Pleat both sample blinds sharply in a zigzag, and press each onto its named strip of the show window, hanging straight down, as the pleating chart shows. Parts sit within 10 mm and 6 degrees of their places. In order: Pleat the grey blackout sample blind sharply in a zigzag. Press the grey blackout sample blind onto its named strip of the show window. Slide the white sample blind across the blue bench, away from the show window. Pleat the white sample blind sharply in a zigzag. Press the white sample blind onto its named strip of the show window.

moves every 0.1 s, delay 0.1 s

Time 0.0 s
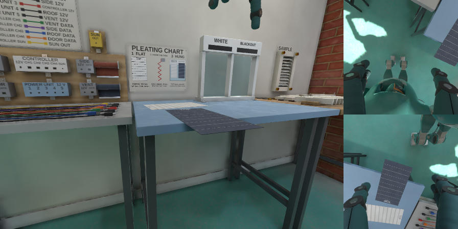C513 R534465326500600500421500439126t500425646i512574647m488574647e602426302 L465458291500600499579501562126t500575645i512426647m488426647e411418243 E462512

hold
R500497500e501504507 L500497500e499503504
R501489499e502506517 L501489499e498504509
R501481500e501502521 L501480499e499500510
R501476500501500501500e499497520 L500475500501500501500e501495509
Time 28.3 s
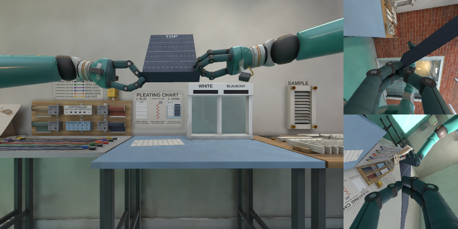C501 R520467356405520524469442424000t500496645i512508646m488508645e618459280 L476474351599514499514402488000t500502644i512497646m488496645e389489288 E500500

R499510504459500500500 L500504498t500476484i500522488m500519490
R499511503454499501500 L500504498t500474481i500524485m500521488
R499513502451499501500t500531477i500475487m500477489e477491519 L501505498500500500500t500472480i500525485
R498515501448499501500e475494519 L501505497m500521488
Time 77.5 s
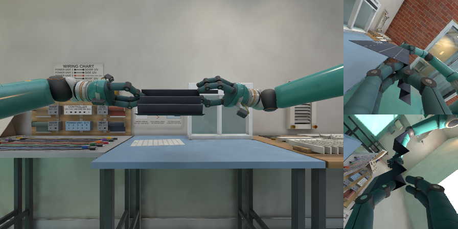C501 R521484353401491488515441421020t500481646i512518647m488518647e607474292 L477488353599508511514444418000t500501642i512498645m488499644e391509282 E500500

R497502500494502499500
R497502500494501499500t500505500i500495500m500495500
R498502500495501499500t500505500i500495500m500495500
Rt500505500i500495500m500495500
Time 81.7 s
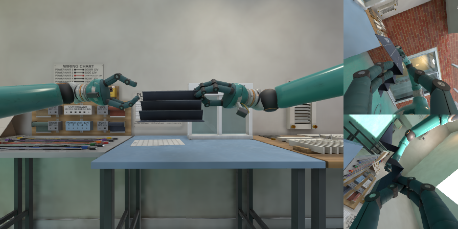C501 R520485353401492491512434426000t500497643i512502645m488502645e608474291 L468482362600498499498407463032t500525645i512476646m488476647e398501290 E500500

hold
hold
hold
L504504503485501493500t500496500i500504500m500504500
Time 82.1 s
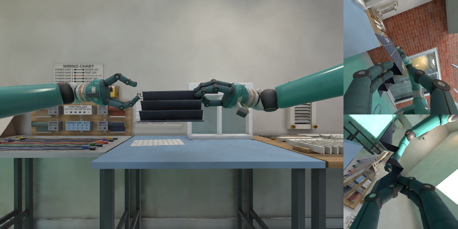C501 R520485353401492491512434426000t500497643i512502645m488502645e608474291 L468482362600499498498407463032t500525645i512476646m488476647e398500291 E500500

L509508507469503485500i500505500m500505500
L512512510461505480500t500496500m500505500
L512510509461504480500t500496500i500505500m500505500
L513506505474503487500t500496500i500505500m500505500
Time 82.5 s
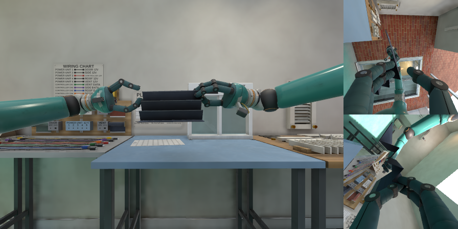C501 R520485353401492491512434426000t500497643i512502645m488502645e608474291 L471485365597476499476403507023t500521645i512480646m488481647e405509291 E500500

L513502501t500496500i500505500m500505500
L511500500t500496500i500505500m500505500
L507500500t500496500i500505500m500505500
Lt500496500i500505500m500505500
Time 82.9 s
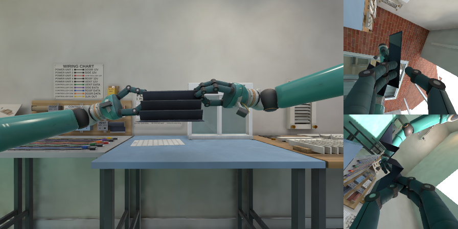C501 R520485353401492491512434426000t500497643i512502645m488502645e608474291 L476486366595469502469408522013t500516645i512486647m488486647e407511291 E500500

Lt500496500i500505500m500505500
Lt500496500i500505500m500505500
Lt500496500i500505500m500505500
Lt500496500i500505500m500505500
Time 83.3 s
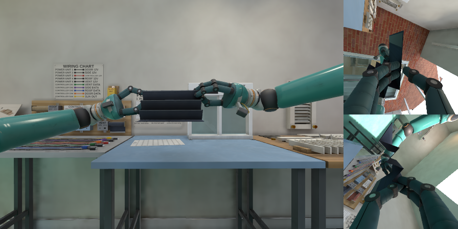C501 R520485353401492491512434426000t500497643i512502645m488502645e608474291 L477486365595469502469408522003t500511645i512492647m488492647e407511291 E500500

Lt500496501
R500499499498500500500 L500499499504499500500t500494497i500505497m500506497
R500498498495499500500 L500498498510499500500t500481489i500514492m500515492
R500497497491499501500 L500496497520500500500t500471480i500523486m500524486
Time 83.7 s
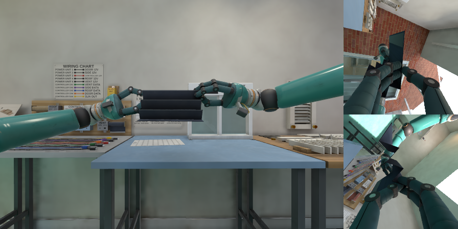C501 R520485352401492491512433427000t500497643i512502645m488502645e608473291 L477486365595469501469407518000t500509646i512494647m488494647e408511291 E500500

R500497497488499501500 L500493497528499500500t500469478i500525485m500525484
R500496496484499501500 L500491495536499499500m500525485
R500495494481499501500 L499490492542499499500t500470479
R500494494479499501500t500526482i500480488m500478487 L500489489547499499500
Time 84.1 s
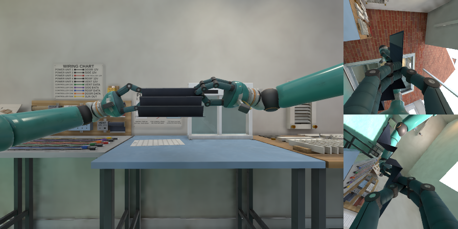C501 R520483351401489492514420442000t500498643i512502645m488502645e610472289 L476483363595471488469408475000t500508644i512495645m488496646e414506296 E500500

R500494494478498501500i500479488e504491496 L500489488549499499500
R500495495479498501500t500527480i500478487m500477486 L500491487548499499500
R500495496481499501500 L499493486545499499500
R500496496483499501500 L499494487540499499500
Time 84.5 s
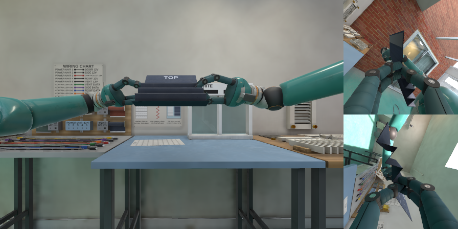C501 R520481349401486494515406470000t500498643i512502645m488502645e612469288 L476479357595484474469447421000t500508644i512495645m488495646e415500299 E500500

R500496496485499500500 L500495489533500499500
R500498498490499500500 L502497493524500499500e494496499
R500499499494499501500 L505498495515500499500
Rt500523485i500482490m500481489 L509500498507501500500
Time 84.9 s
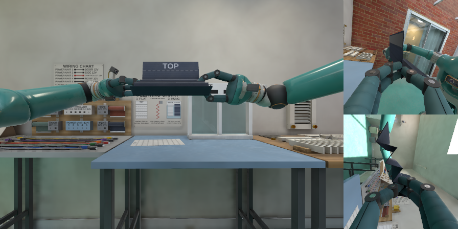C501 R520479347401485495516402489000t500498643i512502645m488502645e613468287 L476477354595496470470486406000t500508644i512495645m488496646e413499299 E500500

R498499500499500500500t500521486i500483490 L513500499502501500500
Rt500524483i500481489m500479487 L513500499
Rt500527480i500479487m500476485 L512500498498501500500
R493499499t500527481 L511500499495501500500
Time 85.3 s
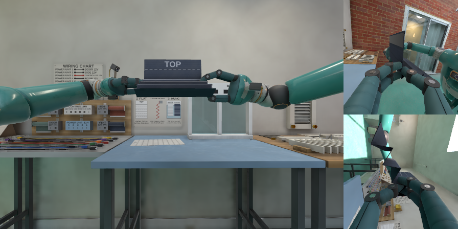C501 R521479347401484496516402491000t500499643i512501644m488503645e614468286 L478477354595497470470490405000t500508644i512496645m488496645e414498299 E500500

Rt500526481m500477486 L510501499492501500500
L509502500490501500500
L509501500489501500500
L508501499492501500500
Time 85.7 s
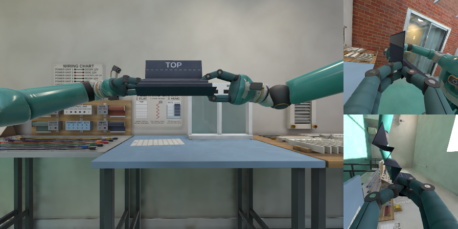C501 R522479347401484496516402491000t500499642i512502644m488502645e614468286 L479477354595494471470480407000t500508644i512496645m488496645e414499299 E500500

hold
hold
hold
R492500499505500500500 L501501498500501500500t500484491i500513494m500513494
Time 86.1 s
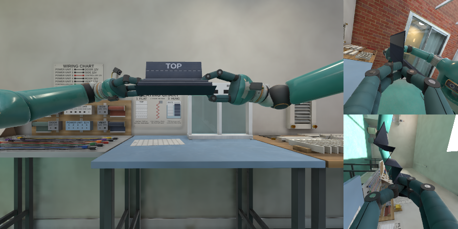C501 R522479347401484496516402491000t500499642i512502644m488502645e614468286 L479477354595492471470476408000t500508644i512496645m488496645e414500299 E500500

R492501498509500500500 L495500498t500501500i500501500m500501500
R494502498515500500500 L493500499501501500500t500501500i500499500m500499500
R497502499519500499500 L495500500502500500500t500502500i500497500m500497500
R499503499522500499500e496502504 L497500499505500500500t500502500i500496500m500496500
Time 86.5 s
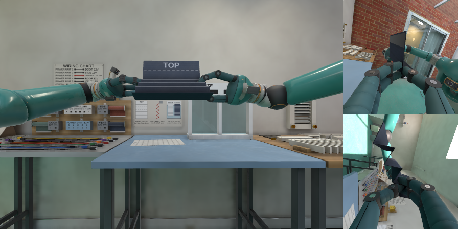C501 R520480347401485493516405472000t500499642i512502644m488502645e613469287 L476477354595493470470478407000t500511645i512494645m488494646e413499299 E500500

R500503498523500500500 L498500498507499500500t500507500i500490500m500489500
R500503499524500500500 L499500497504496503500t500508500i500490501m500489500
R500504499524500499500 L500502496498491506500t500505500
R500503499523501499500 L500502494489486507500i500495501m500496501
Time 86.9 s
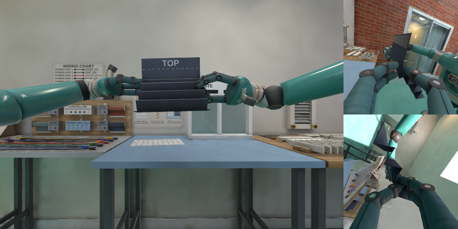C501 R520481346401489488516421441000t500499642i512501644m488502645e611471288 L476478352597499476477481405017t500518645i512485646m488484646e408501296 E500500

R500503499522501500500 L500503493481482507500
R500503500521500500500 L500503494477480506500
R500503500519500500500e497500503 L500504495476481505500
R500502501515500500500 L500503496482485503500
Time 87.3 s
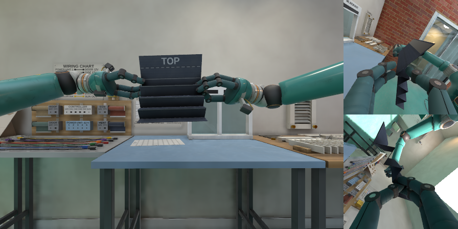C501 R520483346401493485516443419000t500499642i512501644m488502645e611472289 L476480351600506504506451413019t500519645i512483646m488482647e393505285 E500500

R500501501510500500500 L501502498490491501500
R500501500505500500500 L501501499496496500500
hold
hold
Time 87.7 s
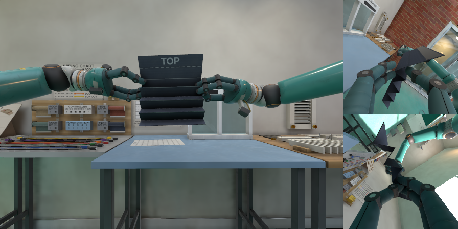C501 R520483346401494484517451414000t500499642i512501644m488502645e611472289 L477480350599508512514444419019t500519645i512482646m488482647e389505281 E500500

L500500500500500500500
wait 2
L500500500506501499500t500496500i500504500m500505500
L501501499512501499500
L501501499512501499500i500504500m500505500
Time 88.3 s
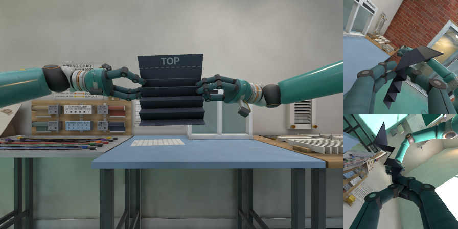C501 R520483346401494484517451414000t500499642i512501644m488502645e611472289 L477480350599506511513451414014t500516645i512485646m488485647e390507281 E500500

L501500499508501499500t500496501i500504500m500505500
L501500500504501499500i500504500m500505500
Lt500496500i500504500m500505500
Lt500495500i500505500m500506500
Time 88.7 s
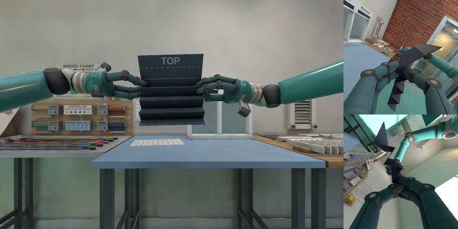C501 R520483346401494484517451414000t500499642i512501644m488502645e611472289 L477480350599504511511457410005t500512646i512489646m488490647e391508282 E500500

Lt500495500i500505500m500506500
Lt500495500i500505500
Lt500499499i500501500m500502499
Lt500487494i500509496m500511495
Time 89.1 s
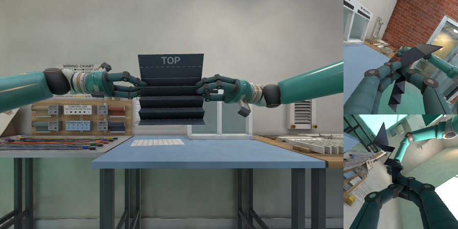C501 R520483346401494484517451414000t500499642i512501644m488502645e611472289 L477480350599504510511457410000t500508646i512494647m488494647e391508282 E500500

Lt500477487i500517491m500519490
Lt500472482i500522488m500524487
Lm500523487
hold
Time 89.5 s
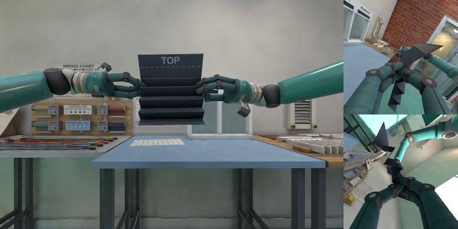C501 R520483346401494484517451414000t500499642i512501644m488502645e611472289 L477480350599504510511457410000t500503644i512497645m488498646e391508282 E500500

Rt500524484i500480489m500479488
Rt500511494i500491496m500490496 Lt500476484
Rt500499500i500501500m500501500
Rt500498500i500501500m500501500
Rt500498499i500503499m500503499
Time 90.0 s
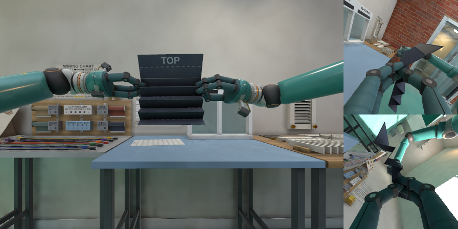C501 R520483346401494484517451414000t500497643i512503645m488503646e611472289 L477480350599504511511457410000t500503643i512497645m488498646e391508282 E500500

Rt500497500i500504500m500504500
R501500500t500488501i500512500m500512500
Rt500476502i500523501m500522501 Lt500474481i500522487m500524485
Rt500474502i500524501m500523500
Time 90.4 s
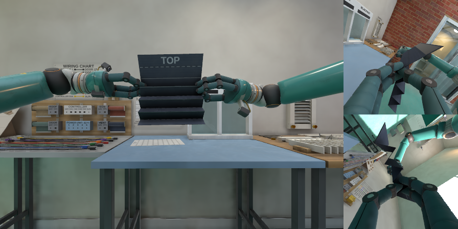C501 R520483346401494484517451414002t500491643i512509645m488510645e611472289 L477480350599504511511457410000t500503643i512497645m488498646e391508282 E500500

Rt500486501i500517501m500516500
Rt500497501i500504501m500504501
Rt500503501i500497501m500497501
hold
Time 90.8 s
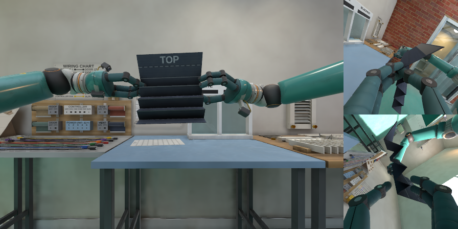C501 R520483346401494484517451414038t500473645i512528646m488528646e611472289 L477480350599504511511457410000t500502643i512498645m488499645e391508282 E500500

R501500500
R502500500
R506500500
R510500500501500500500
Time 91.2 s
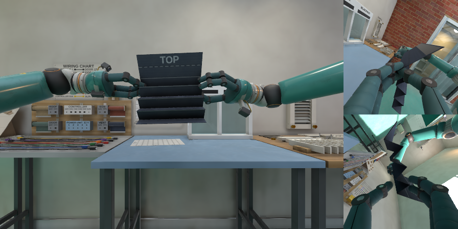C501 R521483346401494484517451414032t500475646i512524647m488524647e611472289 L477480350599504511511457410000t500502643i512498645m488499645e391508282 E500500

R514498500504501499500
R515495499508503499500
R512490499515505499500
R508486499522507498500
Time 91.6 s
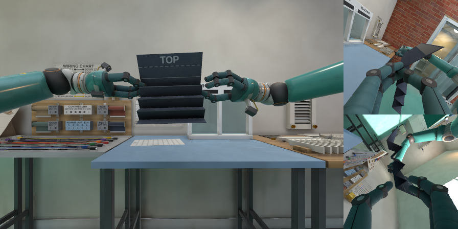C501 R526482346401496487514459410032t500475646i512524647m488524647e615470285 L477480350599504510511457410000t500502643i512498645m488499645e391508282 E500500

R505483499526508497500
R504483499526509498500
R504487500522507498500
R503491500516505499500
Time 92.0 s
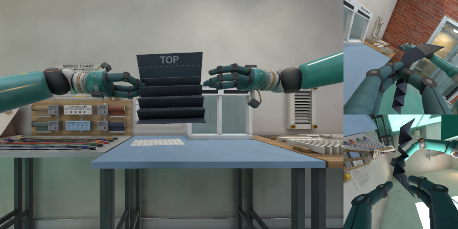C501 R528475346400501498502495400032t500475646i512524647m488524647e620467279 L477480350599504510511457410000t500502643i512498645m488499645e391508282 E500500

R502495500509503500500e503494496
Re501495498
R500499500
hold
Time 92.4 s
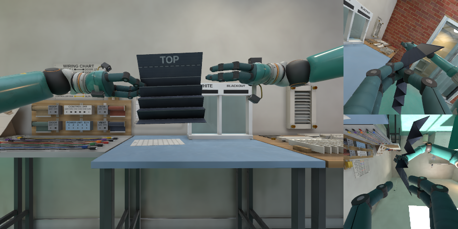C501 R529473346400502502498506400032t500475646i512524647m488524647e621466278 L477480350599504510511457410000t500502643i512498645m488499645e391508282 E500500

L500501500
hold
hold
R497498497511507501500t500502500i500498500m500498500
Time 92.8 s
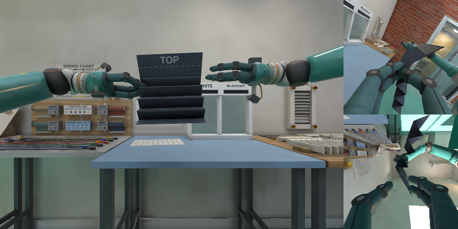C501 R529473346400502502498506400032t500475646i512524647m488524647e621466278 L477480350599504511511457410000t500502643i512498645m488499645e391508282 E500500

R493495495523515502500t500505500i500495500m500495500
R492493492530519503500t500505500i500495500
R490494493531519503500t500505500i500495500m500495500
R488498496520513502500t500505500i500495500m500495500
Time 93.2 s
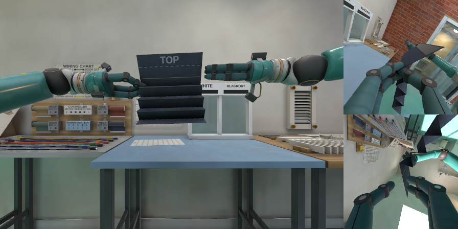C501 R525470344404491525474543414023t500480646i512519647m488519647e627470270 L477480350599504510511457410000t500502643i512498645m488499645e391509282 E500500

R487500499t500505500i500495500m500495500
R490500501t500505500i500495500m500495500
R493500500t500505500i500495500m500495500
Rt500505500i500495500m500495500
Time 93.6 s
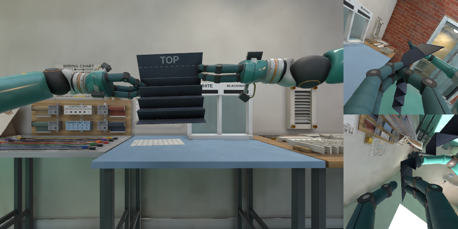C501 R521470344405489529470548418011t500486646i512514647m488514647e627473271 L477480350599504510511457410000t500502643i512498645m488499645e391508282 E500500

Rt500505500i500495500m500495500
Rt500505500i500495500m500495500
Rt500505500i500495500m500495500
Rt500505500i500494500m500495500
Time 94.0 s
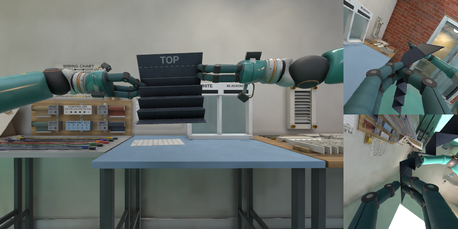C501 R521470344405489529470548418000t500491646i512509647m488509647e627473271 L477480350599504510511457410000t500502643i512498645m488499645e391508282 E500500

Rt500506497i500495498m500495498
R500500501497500500500t500519489i500486492m500486492
R500500502493500500500t500529480i500477486m500477487 L500501500
R500500503486500500500t500531477i500475484m500475485
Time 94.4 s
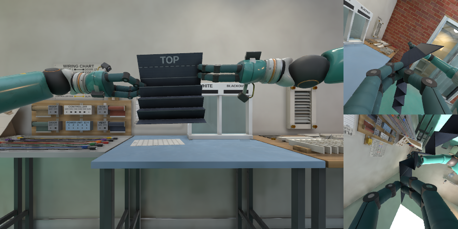C501 R521470344405490529470544415000t500493645i512506646m488506646e627472271 L477480350599504510511457410000t500502643i512497645m488499645e391509282 E500500

R500500505479500501500t500531478i500475485 L500502501
R500500507472501501500i500475486 L499503502500499501500t500479487i500518490m500521488
R500502508466501501500 L499504502t500482490i500515492m500518490
R500502509460501502500 L500504502t500481488i500516491m500519489
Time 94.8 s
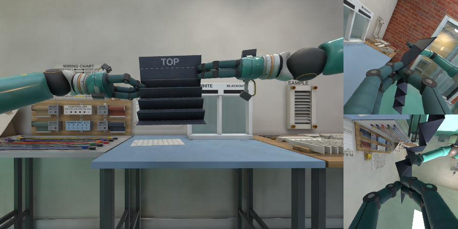C501 R521471347405502531469508405000t500494645i512506646m488506645e625463272 L477482350599505511512457410000t500503644i512497645m488499646e391509281 E500500

R500504510455501502500 L500504502499500501500t500477485i500519489m500521487
R500506511451500502500e483466510 L500504502t500474482i500521487m500524485
R499508511449500502500 L500504503t500473481i500522486m500525484
R499510511448501501500 L500505503500499501500
